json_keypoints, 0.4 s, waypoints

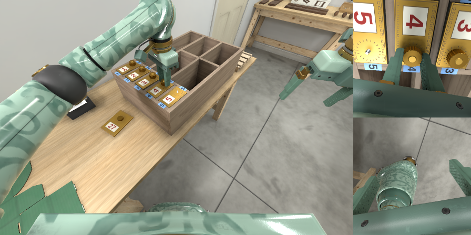R 427 -373 237, 0 1 -100, -21 -98 -1, 110. L 569 46 187, 0 0 -100, 77 63 0, 27. Base. Head 0 54. Camera 172 0 500, 58 0 -81, 0 -100 0
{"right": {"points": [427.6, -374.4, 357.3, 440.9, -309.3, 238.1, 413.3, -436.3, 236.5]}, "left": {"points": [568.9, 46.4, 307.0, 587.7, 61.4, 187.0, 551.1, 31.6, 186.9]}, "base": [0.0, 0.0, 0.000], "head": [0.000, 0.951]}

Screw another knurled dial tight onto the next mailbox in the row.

{"right": {"points": [427.2, -374.3, 357.4, 440.6, -309.1, 238.3, 413.0, -436.2, 236.6]}, "left": {"points": [568.0, 47.1, 303.9, 577.7, 45.5, 183.9, 557.9, 48.4, 183.9]}, "base": [-0.1, 0.0, 0.000]}
